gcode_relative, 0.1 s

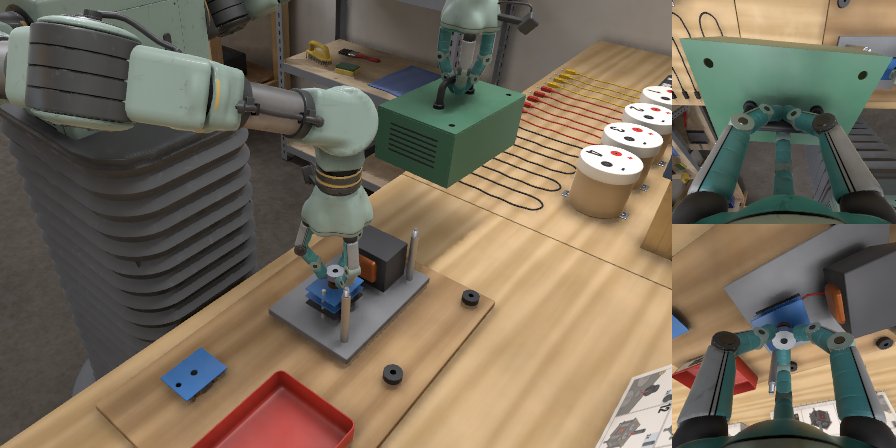R 503 6 106, 0 0 -100, 81 59 0, 21, tips 0 -18 146, 16 10 146, -16 9 146. L 501 316 295, 0 0 -100, 50 -86 0, 0, tips 0 4 146, 5 -5 146, -5 -4 147. Base. Camera 869 -458 632, -50 63 -60, 77 63 2

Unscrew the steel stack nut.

T1 G91 G1 X0.5 Y0.2 Z0.2 A-0.1 B0.1 C0.6 S5.9
T1 M100 (thumb) 0.0 -3.4 2.0
T1 M100 (index) 3.5 3.2 3.0
T1 M100 (middle) -4.1 2.8 3.0
T2 G91 G1 X0.0 Y0.0 Z0.0 A0.0 B0.0 C0.0 S47.9
